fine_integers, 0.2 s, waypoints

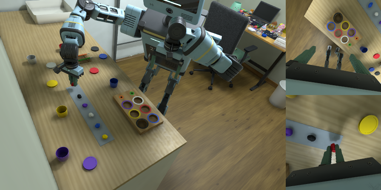R 598 -338 45, 1 0 -100, 2 -100 0, 13. L 487 112 281, 0 0 -100, 0 -100 0, 110. Base. Camera 1192 249 791, -69 -21 -70, -43 89 16
59835,-33780,4453,31374,282,144,1323,48684,11205,28146,31389,20,-14,11000,0,0,0

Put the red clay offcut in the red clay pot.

58001,-36884,7453,31380,291,107,998,48653,11178,28103,31414,21,3,11000,-65,13,-4
